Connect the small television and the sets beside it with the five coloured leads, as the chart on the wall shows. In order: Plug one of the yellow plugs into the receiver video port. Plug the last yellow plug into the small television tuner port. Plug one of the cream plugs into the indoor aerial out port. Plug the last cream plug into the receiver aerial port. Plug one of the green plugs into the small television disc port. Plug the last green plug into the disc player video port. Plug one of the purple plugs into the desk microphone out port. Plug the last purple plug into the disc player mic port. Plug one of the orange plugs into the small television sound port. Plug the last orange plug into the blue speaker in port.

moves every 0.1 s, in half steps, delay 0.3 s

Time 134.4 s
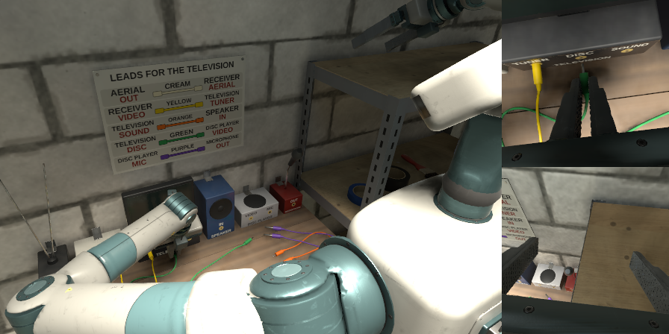C532 R581552491449559563583514554128e693527417 L447697442481591537588499547010e419631342

L494500506
L492500509
L492498511
L492498511e500492511
L493496513
L492496511
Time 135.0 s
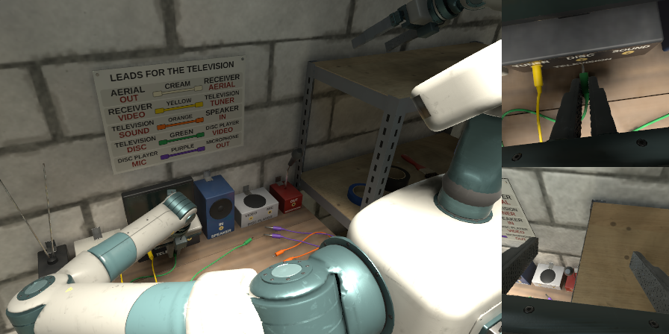C532 R581552491449559563583514554128e693527417 L447697443481591537588499547010e419632343

L492496514
L490496516
L489496517
L489496517
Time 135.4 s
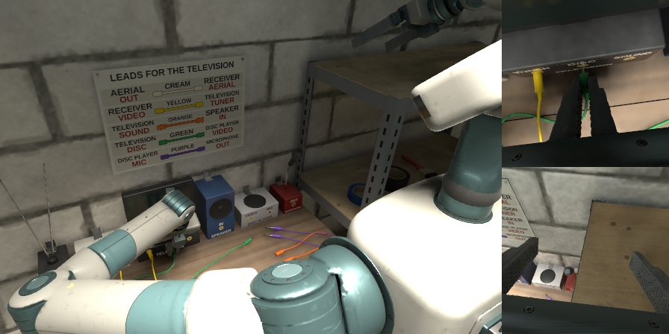C532 R581552491449559563583514554128e693527417 L446698444481591536588499547010e420631344

L488496519
hold
L492496511
L496496501
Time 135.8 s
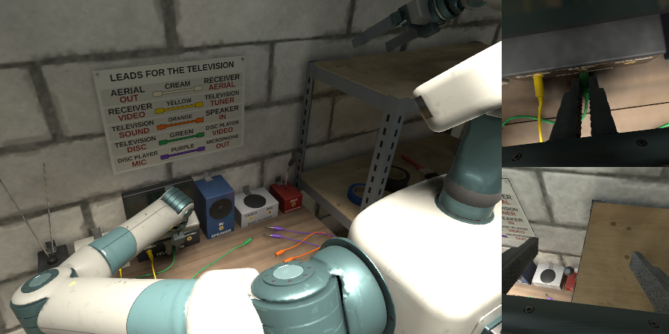C532 R581551490449559563583514554128e693527417 L445697446482592536588499547010e420630346

L499496499
L500498497
hold
L500498497
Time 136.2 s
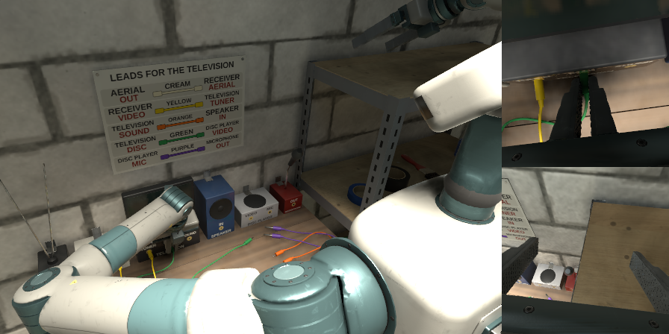C532 R581552490449559563583514554128e693527417 L445697447482592535588499547010e420630346

hold
hold
L500496497500500500519
hold
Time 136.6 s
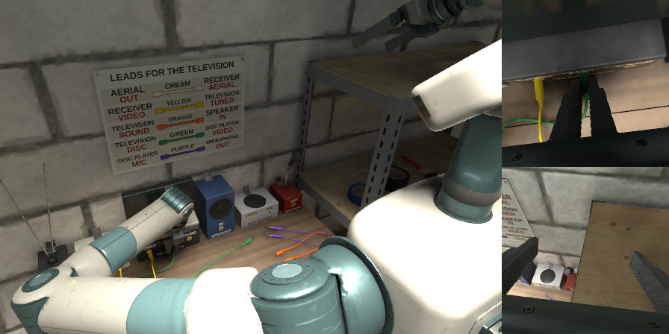C532 R581552491449559563583514554128e693527417 L445697447481591536588499547010e420630346

hold
hold
L500496497
L501488496
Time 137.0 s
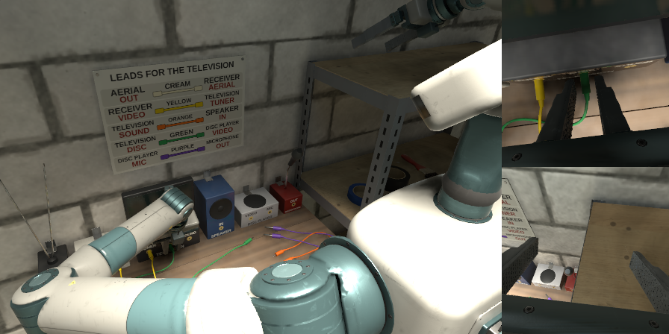C532 R581552491449559563583514554128e693527417 L444697446481591537588499547029e420630346

L504474493501502501500
L510450487503508500500
L515432484500516500500
L531432488500528500500
L548444496500540500500
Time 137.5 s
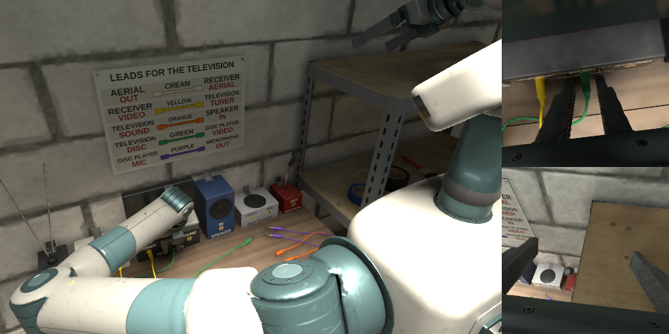C532 R581552491449559563583514554128e693527417 L445696446481591537588499547029e420630345

L568468510500548500500
L582484521500550500500
L592496525500552500500e512496539
L597500527500552500500
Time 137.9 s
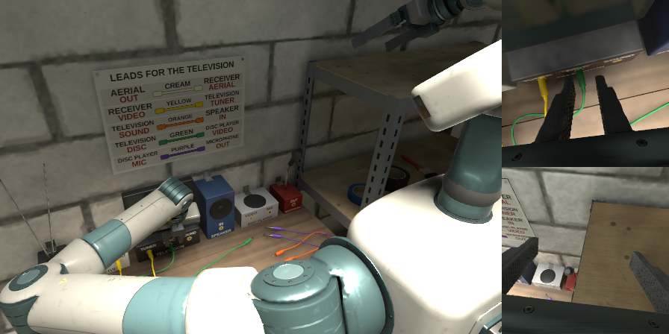C532 R581552490449559563583514554128e693527417 L448687445485591539593499536029e418626344

L597502527500552500500
L597502527501552499500
L598504525501552499500
L595502525501552499500
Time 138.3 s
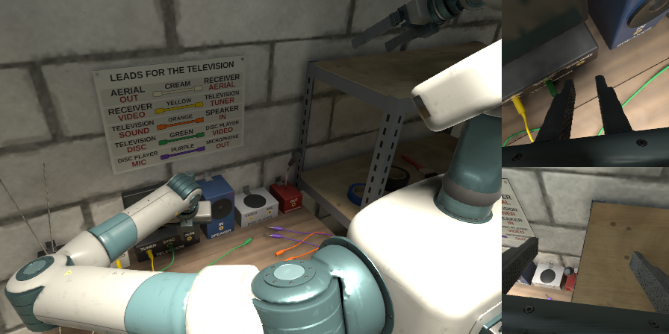C532 R581552491449559563583514554128e693527417 L461685448496591541600500510029e419625348

L598502525500552500500
L597502524500552500500
L597504524500552500500e529500559
L594506524500552500500e531496560
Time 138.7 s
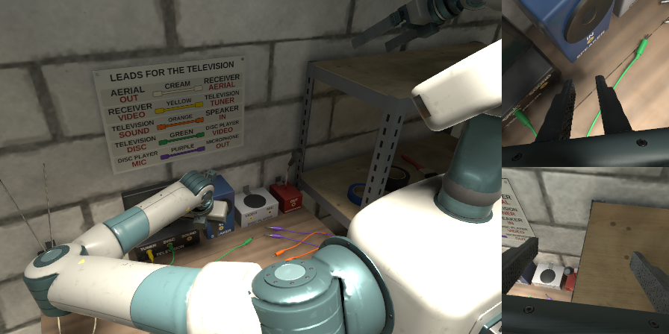C532 R581552491449559563583514554128e693527417 L476686453508591541598500482029e422625355

L584514520501550499500
L568524516501546499500
L545530508501536499500
L526530502500526500500
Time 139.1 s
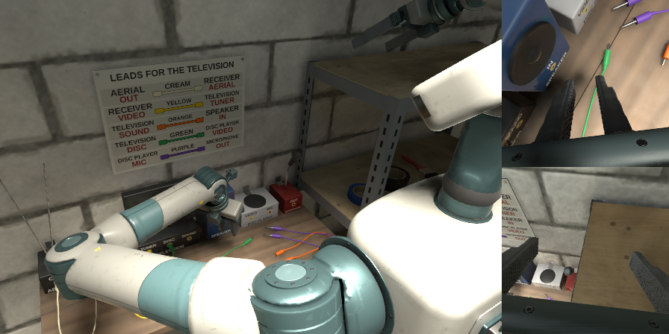C532 R581552491449559563583514554128e693527417 L491687457518591537590500456029e426626364

L510522498
L504512499500508500500
hold
hold
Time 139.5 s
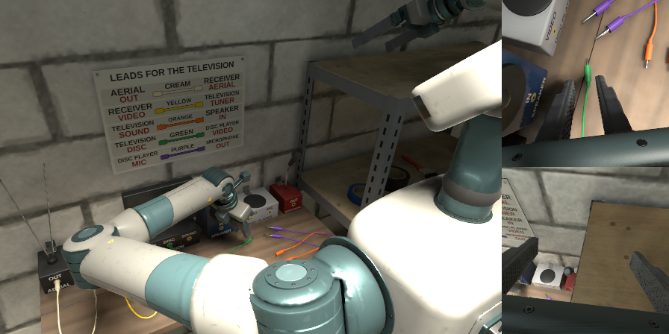C532 R581552491449559563583514554128e693527417 L499691459526591533579500438029e430627370

hold
L500500497500500500494
L503506500500502500500
L506516503500504500500
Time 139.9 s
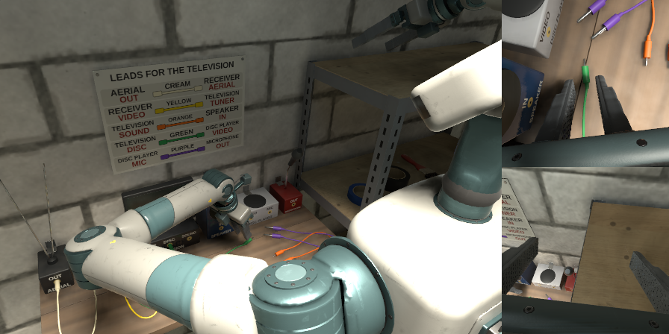C532 R581552491449559563583514554128e693528417 L500693459527591531576500435029e430628370

L511532508501508501500
L514546514501512501500
L514550517
L513546515501508501500
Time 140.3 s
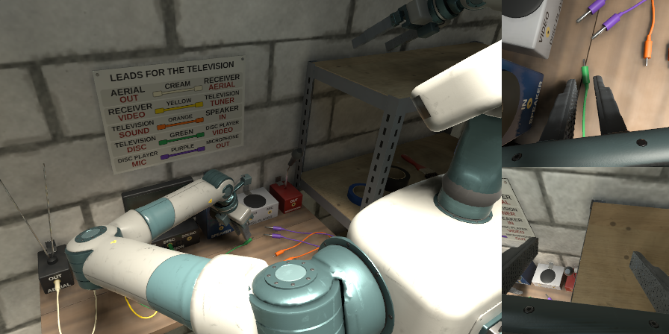C532 R581552491449559563583514554128e693528417 L500693460527591531576499435023e431628371

L510536510
L507524504500504500500
hold
L501504499
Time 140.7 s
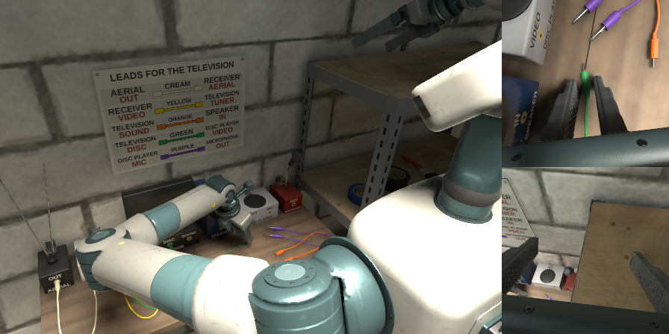C532 R581552491449559563583514554128e693528417 L502701462529591530572500431023e434632373

hold
hold
L500498497501500499477
hold
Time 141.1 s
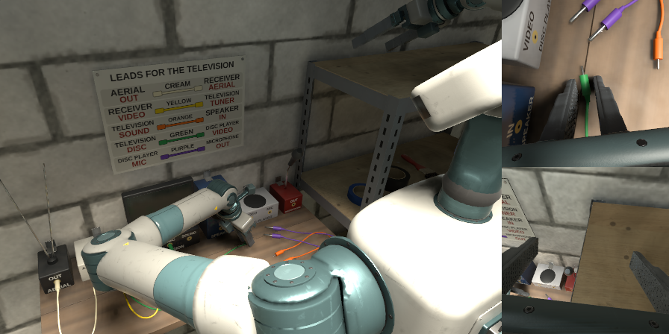C532 R581552491449559563583514554128e693528417 L503704463529591529571500430023e435633374

hold
hold
L499498499
hold
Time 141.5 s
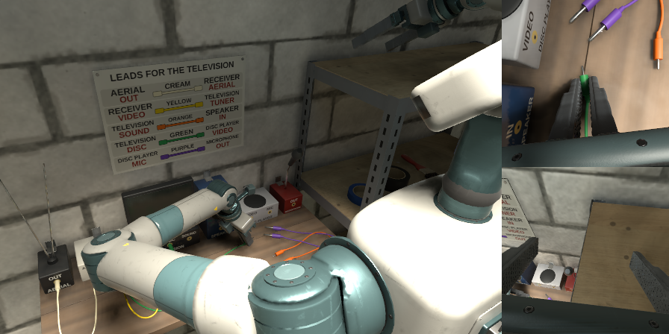C532 R581552491449559563583514554128e693528417 L503704463529591530571500430011e435634374

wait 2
L500486497
L500472497501498501500
L499446499501490501500
L500426500500482500500
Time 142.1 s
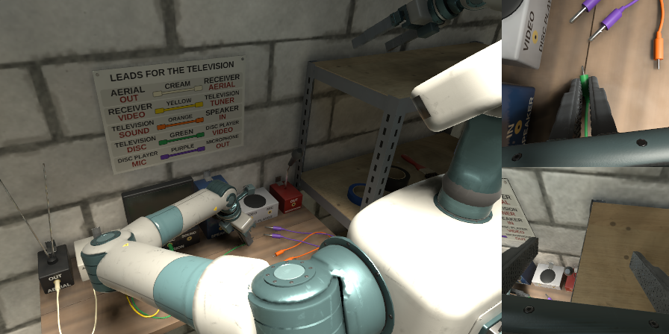C532 R581552491449559563583514554128e693528417 L503704463530591530571500430011e435634373

L501426504500468500500
L506440508500458500500
L510464513500450500500
L514480514500446500500
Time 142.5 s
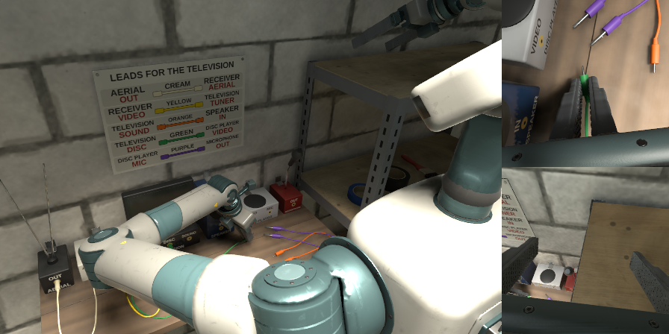C532 R581552491449559563583514554128e693528417 L503698463528591531574501432011e434631374

L516492515500446500500
L516496515500446500500
L516498515500446500500e537518533
L517498514500444500500e540516536
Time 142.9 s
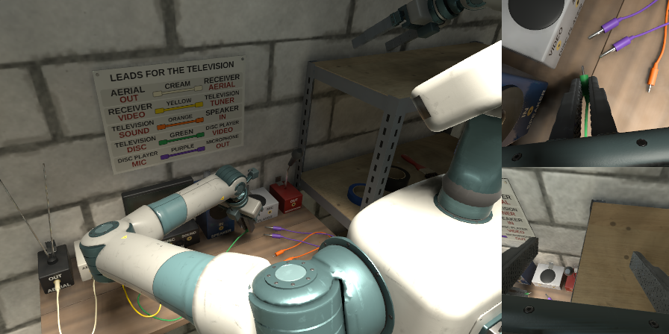C532 R581552491449559563583514554128e693528417 L504691465520591537588500452011e435629376

L517500514501444501500e543516539
L517500514501444501500
L517500514501444501500
L516498512500444500500
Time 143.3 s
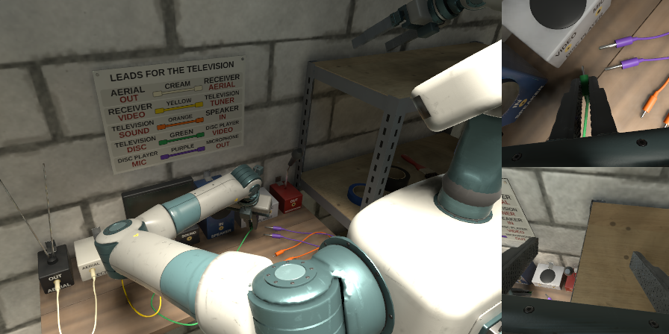C532 R581552491449559563583514554128e693527417 L507691468509591540598500479011e441632381

L516498512501446501500
L513500512503446500500
L509512517504448501500
L500524520504450501500
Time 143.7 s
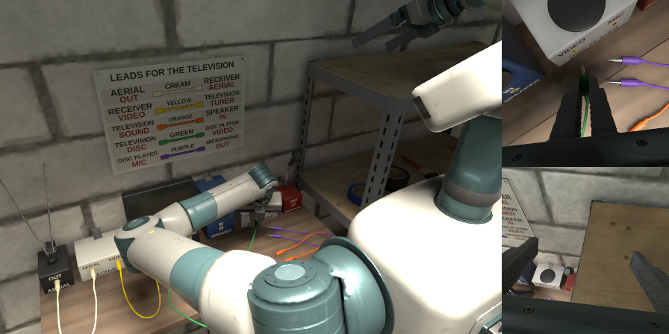C532 R581552491449559563583514554128e693528417 L510691470496591541600500508011e448635387

L493532521503460503500
L492532520503470503500
L490522513
hold
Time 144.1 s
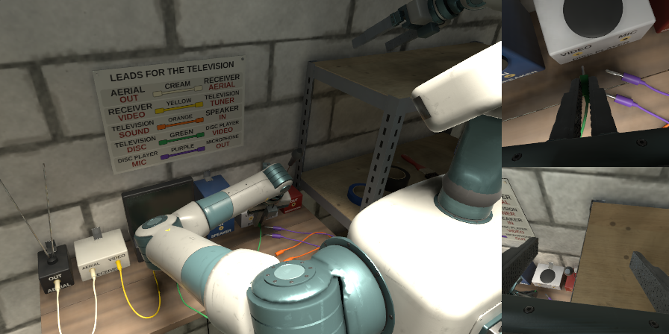C532 R581552491449559563583514554128e693527417 L511693473485591540594500535011e456639392

L497504500503496500500
hold
hold
hold
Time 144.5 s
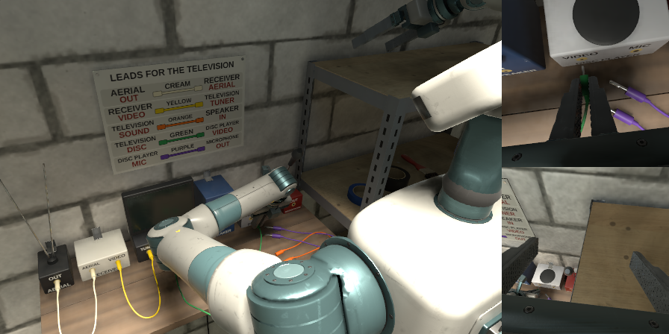C532 R581552491449559563583514554128e693527417 L510697476479590538588501547011e461641394

L499498499
L497496503
L494496506
L493496510
L492498511
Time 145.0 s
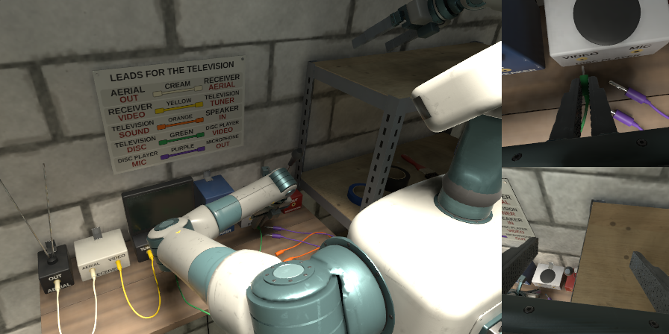C532 R581552491449559563583514554128e693527416 L510697476478590539588500548011e461642394

L492498511
L492498511
L492496511
L490496513
